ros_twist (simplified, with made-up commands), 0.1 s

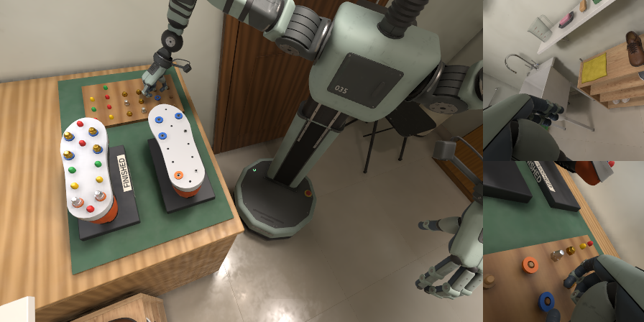R 200 -623 52, 0 0 -100, 91 -42 0, 20, tips 13 17 90, 14 62 92, 6 37 62, -8 34 55. L 545 135 379, 0 0 -100, -100 0 0, 81, tips 13 10 103, 18 -89 104, 3 -89 105, -11 -90 102. Base. Camera 750 -158 737, -53 -8 -84, -38 91 15

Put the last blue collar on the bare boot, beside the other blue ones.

right_twist: {linear: {x: 0.000, y: 0.003, z: -0.027}, angular: {x: 0.00, y: 0.00, z: 0.00}}
right_gripper: {position: 0.020}
right_thumb: {thumb_x: 0.000, thumb_y: 0.000, thumb_z: 0.000}
right_index: {index_x: 0.000, index_y: 0.000, index_z: 0.000}
right_middle: {middle_x: 0.000, middle_y: 0.000, middle_z: 0.000}
right_ring: {ring_x: 0.000, ring_y: 0.000, ring_z: 0.000}
left_twist: {linear: {x: 0.000, y: 0.000, z: 0.000}, angular: {x: 0.00, y: 0.00, z: 0.00}}
left_gripper: {position: 0.081}
left_thumb: {thumb_x: 0.000, thumb_y: 0.000, thumb_z: 0.000}
left_index: {index_x: 0.000, index_y: 0.000, index_z: 0.000}
left_middle: {middle_x: 0.000, middle_y: 0.000, middle_z: 0.000}
left_ring: {ring_x: 0.000, ring_y: 0.000, ring_z: 0.000}
cmd_vel: {linear: {x: 0.000, y: 0.000}, angular: {z: 0.00}}
